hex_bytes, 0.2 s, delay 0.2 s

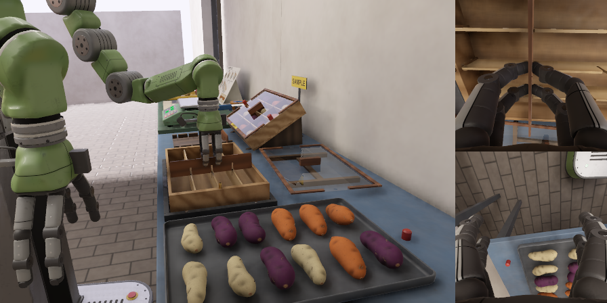R -244 253 395, 0 100 0, -8 0 100, 126, tips 18 -74 147, 18 74 147, -18 74 147, -18 -74 147. L -60 307 871, 0 100 -4, -19 4 98, 0, tips 19 5 145, 18 -7 146, -18 -7 146, -18 6 145. Base. Camera 398, -1 31 95, 100 4 0

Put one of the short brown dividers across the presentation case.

8008008008008008000008008008008008008008008008008008008007FF80083B8057F7800FFF800800800800800800800800800800800800800800800
